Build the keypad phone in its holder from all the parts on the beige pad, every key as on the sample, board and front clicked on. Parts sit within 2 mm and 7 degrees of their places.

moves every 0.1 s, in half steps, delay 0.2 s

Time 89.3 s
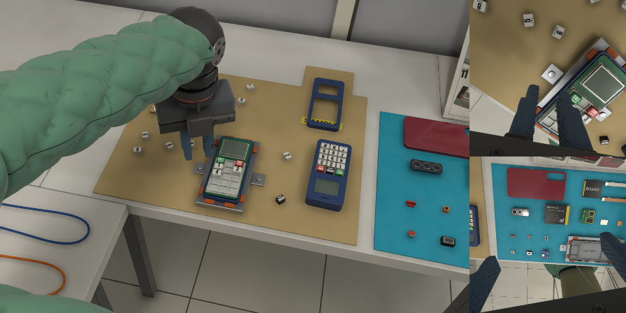C550 R606590383500600500600500508110e725575391 L486651378500600500595500532021e445552266

L453496538500414500500e516474550
L455494539500414500500e516474550
L456496538501418501500
L459498535501424501500
L463504531501432501500
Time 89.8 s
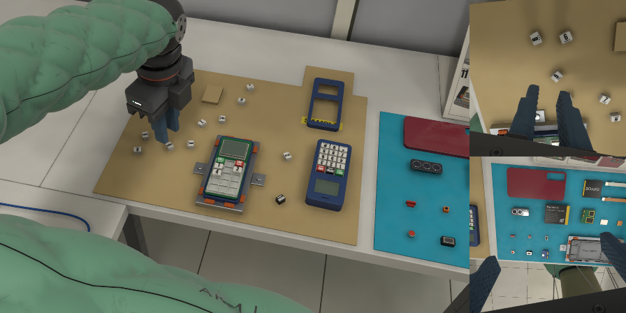C550 R606590383500600500600500508110e725575391 L473651389500600500543500590021e448546274

L472512523500446500500
L481516515500462500500
L491516505501482501500
L499510499501494501500
hold
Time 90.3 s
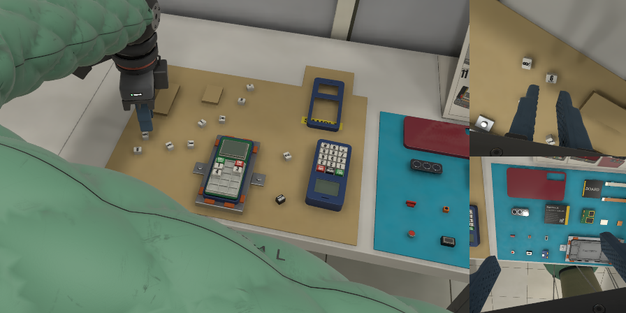C550 R606590383500600500600500508110e725575391 L464654396500600500489500599021e451543283

hold
L501496499
hold
L501488499
L500472497
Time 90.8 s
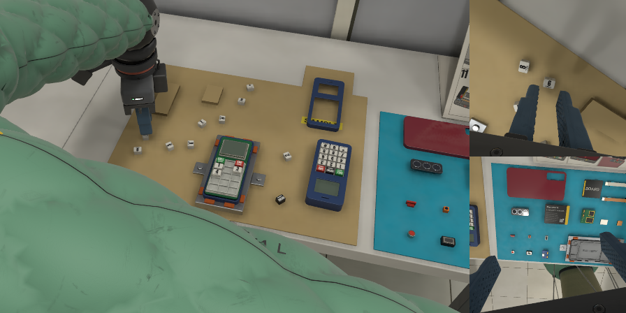C550 R606590383500600500600500508110e725575391 L464656397500600500486500599021e451543283

L502452496
L502434496
L503426497
L503432497
L503446497
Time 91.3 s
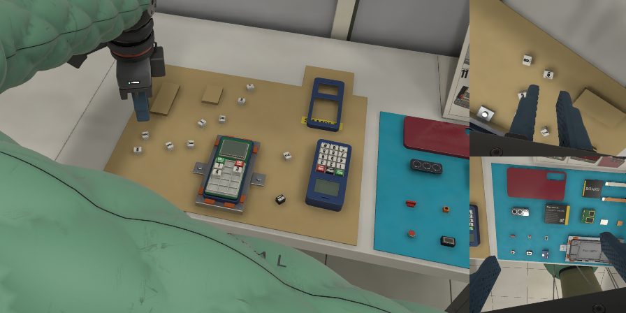C550 R606590383500600500600500508110e725575391 L464646397500600500486500599021e451541280

L501462499
L501478499
hold
hold
hold
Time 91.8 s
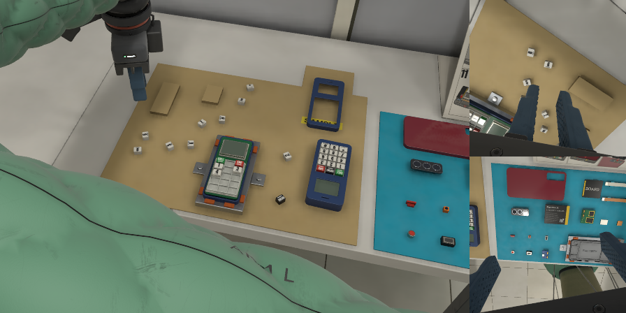C550 R606590383500600500600500508110e725575391 L464636397500600500486500599021e451538277

L502506496
L502520496500498500500
L501546499
L500562500500498500500
L501566499
L500556497
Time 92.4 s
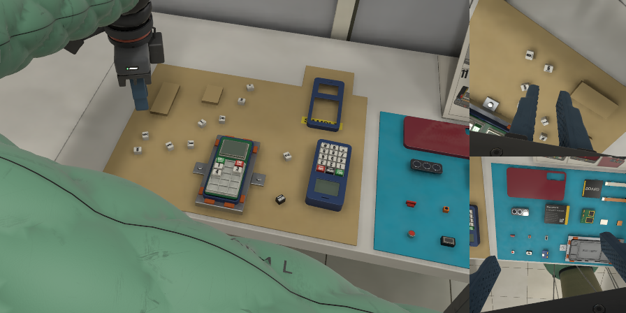C550 R606590383500600500600500508110e725575391 L464644397500600500485500599021e451539279

L500538497
L502522496
L503508497
L503500497500498500500
hold
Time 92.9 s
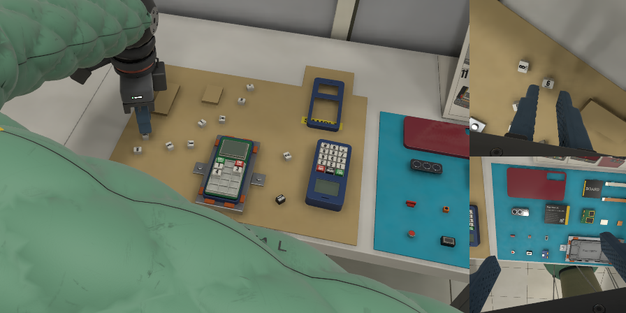C550 R606590383500600500600500508110e725575391 L464656397500600500485500599021e451542284

hold
L500504497501502501500
L500516497
L502520496500502500500
L502518496
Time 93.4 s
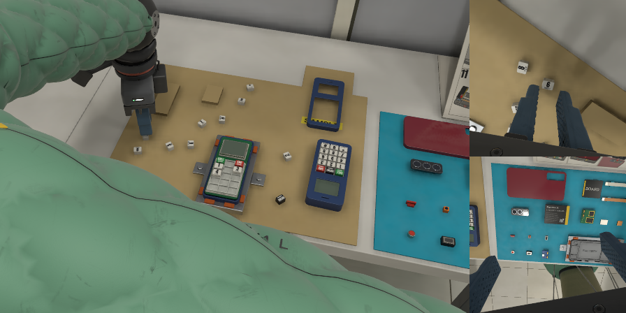C550 R606590383500600500600500508110e725575391 L464658397500600500485500599021e451543284

L503514497
L501506499
hold
L502496496500500500490
hold
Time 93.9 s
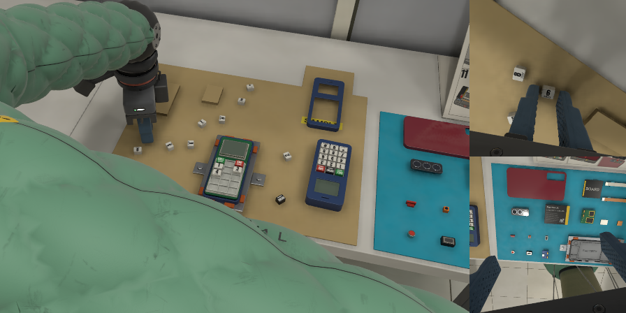C550 R606590383500600500600500508110e725575391 L464662397500600500486500599021e452544286

hold
hold
L501494499
L501482499
L504468496500502500500
